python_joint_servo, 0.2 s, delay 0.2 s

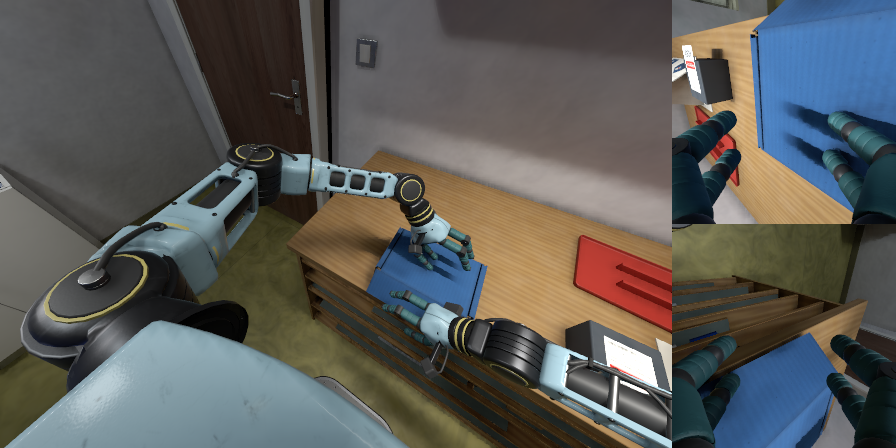R joints 78 46 -112 125 54 -26 2, 353 17 886, 14 69 -71, -5 72 69, 75, tips 19 -46 131, 19 45 131, -19 46 131, -19 -48 131. L joints 80 31 -96 85 116 -45 -52, 513 -22 940, 1 -69 -72, 0 72 -69, 73, tips 18 43 131, 19 -46 131, -19 -46 131, -19 43 131. Torso joints 721. Base. Camera 115 43 1418, 54 36 -76, 56 -83 0
right.servo_j([1.361, 0.802, -1.956, 2.180, 0.947, -0.462, 0.043])
right.gripper.move(0.075)
right.move_thumb(0.019, -0.046, 0.131)
right.move_index(0.019, 0.045, 0.131)
right.move_middle(-0.019, 0.046, 0.131)
right.move_ring(-0.019, -0.048, 0.131)
left.servo_j([1.402, 0.549, -1.675, 1.478, 2.028, -0.791, -0.908])
left.gripper.move(0.073)
left.move_thumb(0.018, 0.043, 0.131)
left.move_index(0.019, -0.046, 0.131)
left.move_middle(-0.019, -0.046, 0.131)
left.move_ring(-0.019, 0.043, 0.131)
torso.move(0.721)
base.move(0.000, 0.000, 0.000)

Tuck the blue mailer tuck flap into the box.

right.servo_j([1.406, 0.715, -2.009, 2.016, 1.126, -0.365, -0.100])
right.gripper.move(0.076)
right.move_ring(-0.019, -0.053, 0.130)
left.servo_j([1.391, 0.547, -1.674, 1.470, 2.030, -0.785, -0.919])
left.gripper.move(0.079)
left.move_thumb(0.018, 0.049, 0.131)
left.move_index(0.019, -0.046, 0.132)
left.move_middle(-0.019, -0.047, 0.131)
left.move_ring(-0.019, 0.049, 0.131)
